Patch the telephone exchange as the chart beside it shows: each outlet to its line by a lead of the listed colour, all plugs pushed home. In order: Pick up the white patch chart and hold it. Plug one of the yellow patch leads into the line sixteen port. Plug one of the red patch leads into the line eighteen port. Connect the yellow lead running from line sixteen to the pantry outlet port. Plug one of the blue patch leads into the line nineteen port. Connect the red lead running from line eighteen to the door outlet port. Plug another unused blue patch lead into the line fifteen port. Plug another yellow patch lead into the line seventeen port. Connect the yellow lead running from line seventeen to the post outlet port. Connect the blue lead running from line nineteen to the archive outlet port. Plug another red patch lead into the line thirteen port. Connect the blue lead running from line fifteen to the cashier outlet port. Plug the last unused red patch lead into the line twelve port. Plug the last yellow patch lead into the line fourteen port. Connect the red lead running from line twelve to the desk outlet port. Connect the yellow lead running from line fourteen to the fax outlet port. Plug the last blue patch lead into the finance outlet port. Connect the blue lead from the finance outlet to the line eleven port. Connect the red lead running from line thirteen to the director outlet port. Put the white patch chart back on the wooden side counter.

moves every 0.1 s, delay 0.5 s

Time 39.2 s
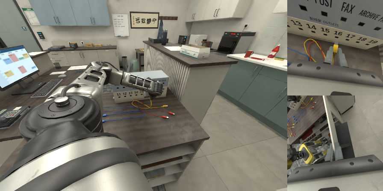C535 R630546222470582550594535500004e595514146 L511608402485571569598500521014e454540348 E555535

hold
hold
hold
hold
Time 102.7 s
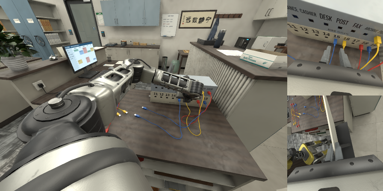C535 R630546222470581550594535500004e595514146 L565596380513572568598500482028e489537348 E555535

B500500531
R499498502 L498501501 B500500547
B500500558
L498500501 B500500564
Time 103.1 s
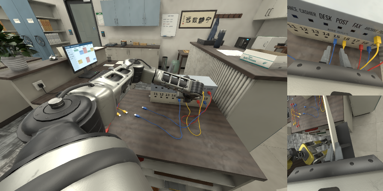C535 R630546222470581550594535500004e595514146 L566596380513572568598500482028e489537348 E555535

B500500566
B500500564
B500500557
B500500546
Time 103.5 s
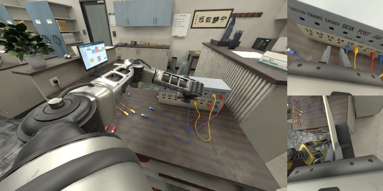C535 R630546223470581550594535500004e595514146 L565596380513572568598500482028e489537348 E555535

B500500532
L501500499 B500500515
R500499498 L502500499
hold
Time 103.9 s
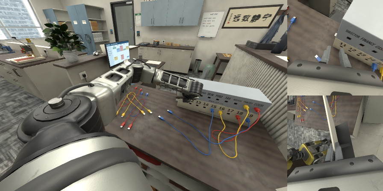C535 R630546223470581550594535500004e593514144 L565596380513572568598500482028e491537348 E555535

hold
hold
L495501502500504500500
L491503504500510500500
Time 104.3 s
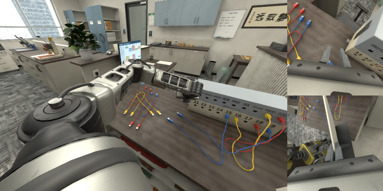C535 R630546223470581550594534500004e595514146 L565597380513572568598500482028e489537347 E555535

L487505506500519500500
L484506506500526500500
L484506504500530500500
L486505501500531500500
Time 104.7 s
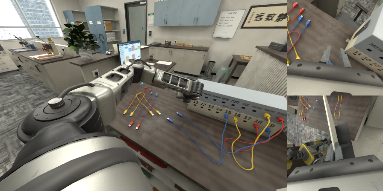C535 R630546222470582550594535500004e595514146 L565597380513572568598500481028e489538347 E555535

L487505498500532500500e460495497
L487506496500532500500
L489504495500528499500
L490503495500523499500
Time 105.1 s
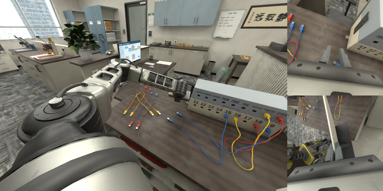C535 R630546222470581550594535500004e595514146 L560599382534572560587500451028e475538350 E555535

Re501500501 L490503495500521500500e488494497
L490503495500520500500
L490502495501519500500
L489503495501519500500
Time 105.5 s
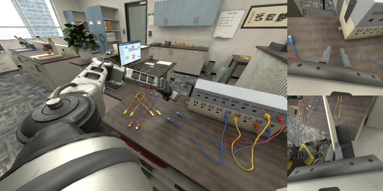C535 R630546223470581550594535500004e595514146 L554601381558572538555500417028e457536348 E555535

Re500499501 L487503494500521500500e490512496
L484503492500524500500e491513496
L480504491500526500500
L477504491500529500500
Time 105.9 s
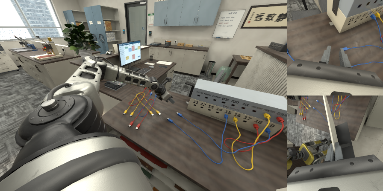C535 R630546223470581550594535500004e595514146 L549603379567572518527500404028e450535347 E555535

L472504491500532499500
L469504491500533499500
L467505491500533499500
L470504491500533500500
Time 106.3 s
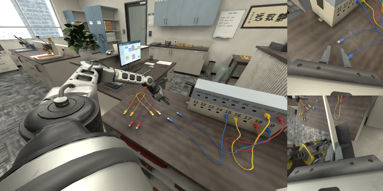C535 R630546222470581550594535500004e595514146 L543604376569572496494500400028e446538345 E555535

L472505492500532501500
L471511497500525500500
L469519504500516500500
L478520505500508501500
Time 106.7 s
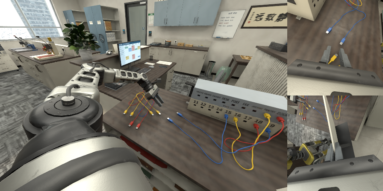C535 R630546223470582550594534500004e595514146 L530606372561571464449500414028e447541346 E555535

L492516503500503501500
L499510502
L500505501
L500502500
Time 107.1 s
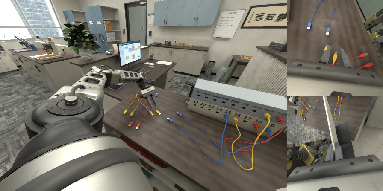C535 R630546223470581550594535500004e595514146 L517609371542570443419501442028e454544347 E555535

hold
hold
hold
hold
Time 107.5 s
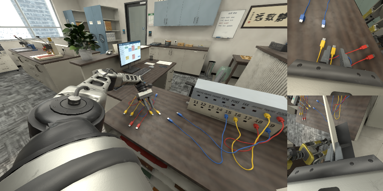C535 R630546223470581550594535500004e595514146 L513615372538571440416500446028e458548348 E555535

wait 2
L501503500501501500497e503498501
L502508500502501501497e505500501
L503512501503501502500e506502500
L502516501503501502500
L501515500502501501500
L500511500
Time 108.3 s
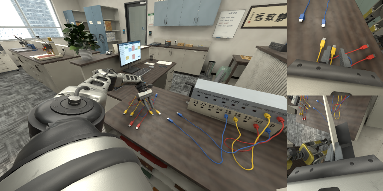C535 R630546223470581550594535500004e595514146 L513616372538571441416500446028e458548348 E555535

L499506501
L500503500
hold
hold
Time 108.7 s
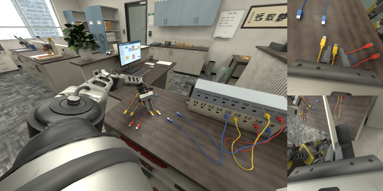C535 R630546223470581550594534500004e595514146 L514621372536574443415500447025e461549348 E555535

L499500500500500500475
hold
hold
hold
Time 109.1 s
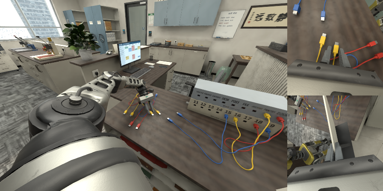C535 R630546223470581550594535500004e595514146 L515624372535574443415500448025e463551348 E555535

L500498500
L500492500
L499483500
L499468500
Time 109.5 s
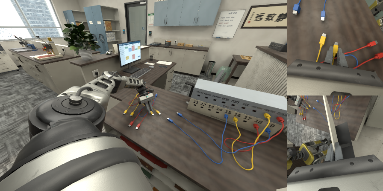C535 R630546223470581550594535500004e595514146 L514624372535574443415500448014e463551348 E555535

L500455501500498500500
L502452503500494500500
L504454504499490499500
L505452506498488499500e483484497
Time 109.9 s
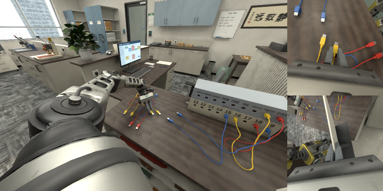C535 R630546223470581550594535500004e595514146 L515622372535574443415500448014e462550348 E555535

L506448508498487499500e485484497
L506446508499487499500e486487496
L506446508499486499500e488490496
L506447510499485499500e492491497
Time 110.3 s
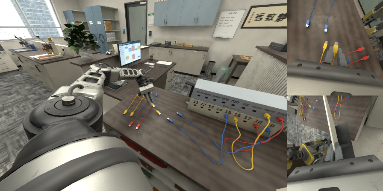C535 R630546223470581550594535500004e595514146 L515605373537575445417500444014e453543347 E555535

L506447510499485499500e494492497
L505447510499485499500e497491498
L504446510499486499500
L504446511499487499500
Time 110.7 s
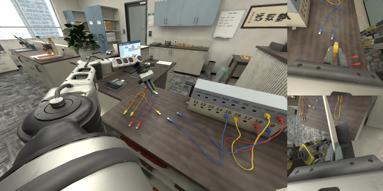C535 R630546222470582550594535500004e595514146 L518580376550573453432500427014e446536346 E555535

L504447510500487499500
L503449509500489499500
L502452508500491499500
L502464506500494499500
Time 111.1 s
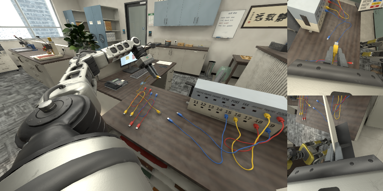C535 R630546223470581550594535500004e595514146 L520556381560572465450500413014e443532344 E555535

L501478504500497500500
L500490502500499500500
hold
hold
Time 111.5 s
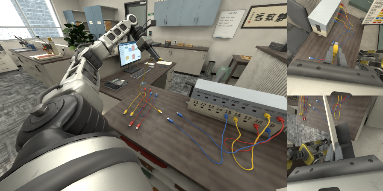C535 R630546223470581550594534500004e595514146 L522533385566571476467500406014e447527345 E555535

hold
hold
hold
B500500496
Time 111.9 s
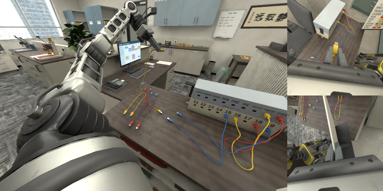C535 R630546223470581550594535500004e595514146 L522524387568571479471500404014e451523346 E555535

B500500484
B500500468
R500499498 L502499499 B500500453
R500499497 B500500442
B500500436
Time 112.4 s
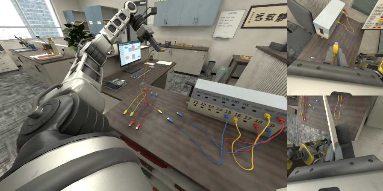C535 R630546223470581550594535500004e595514146 L522524387568571479471500404014e451523346 E555535

L500500499 B500500434
B500500437
B500500444
B500500455
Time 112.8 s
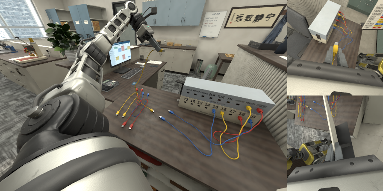C535 R630546222470582550594534500004e597514148 L522524387568571479471500404014e449523345 E555535

L498500501 B500500469
R499498501 B500500486
R499498502 L497500501
hold
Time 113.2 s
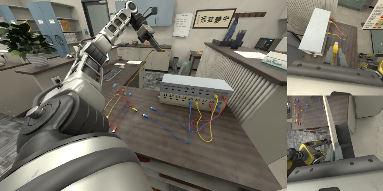C535 R630546222470582550594535500004e596514148 L523524386567571479471500404014e449523345 E555535

hold
hold
hold
hold
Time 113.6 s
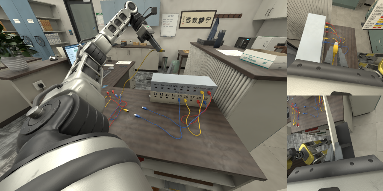C535 R630546222470581550594535500004e595514146 L522524387567571479471500404014e451523346 E555535

L505505498500498500500
L513510496500496500500
L523518495500492499500
L532525493500487499500
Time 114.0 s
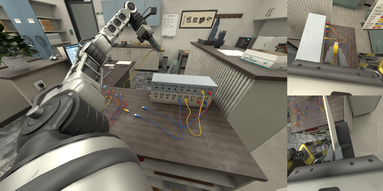C535 R630546222470581550594535500004e595514146 L522524387568571479471500404014e451523346 E555535

L537530493500483499500
L539532494500480499500
L540534495500477499500
L540534495500474499500
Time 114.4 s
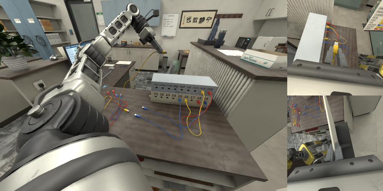C535 R630546222470581550594535500004e595514146 L526527385569571483475500403014e450524346 E555535

L539534496500472499500
L537534496500471499500
L536536496501470499500e531497507
L535536495501469499500
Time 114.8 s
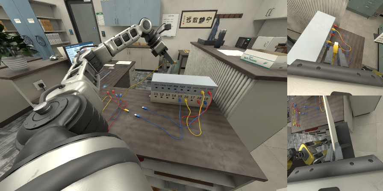C535 R630546222470582550594535500004e595514146 L541539383571570499498500400014e447529346 E555535

L534535494501469498500
L532537493501469498500
L531537491502469499500
L529536489502471499500
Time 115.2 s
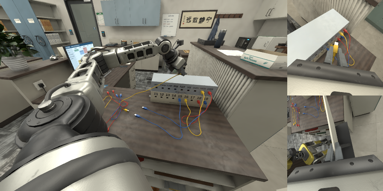C535 R630546222470582550594535500004e595514146 L560557381564570531543500410014e453530347 E555535

L523531491501473499500
L516527494501475500500e552513482
L513528497501482500500e541512482
L512531500500489500500e530515484
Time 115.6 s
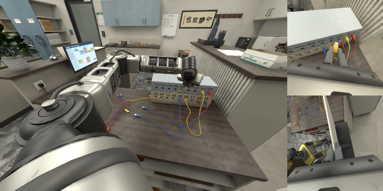C535 R630546222470582550594535500004e595514146 L574573378544569558579500439014e474531350 E555535

L510533506500495499500e520517488
L507534510500498500500
L505533513500499500500
L505531513
